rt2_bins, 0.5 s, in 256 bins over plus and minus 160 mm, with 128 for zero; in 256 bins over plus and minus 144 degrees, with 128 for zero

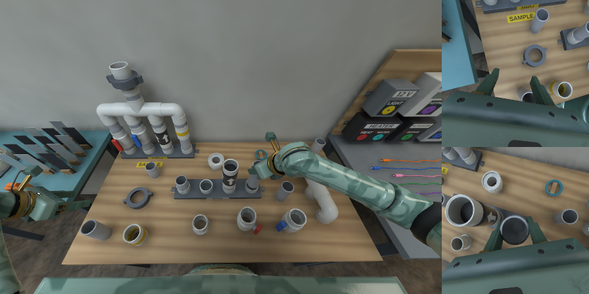R 451 -136 895, 43 26 -86, 51 -86 0, 47. L 337 472 888, 45 -21 -87, -42 -91 0, 66. Base. Head 0 50. Camera 134 0 1396, 64 0 -77, 0 -100 0

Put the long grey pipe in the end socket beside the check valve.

0 127 128 107 128 127 128 178 128 128 128 128 128 128 101 128 128 128 128 128
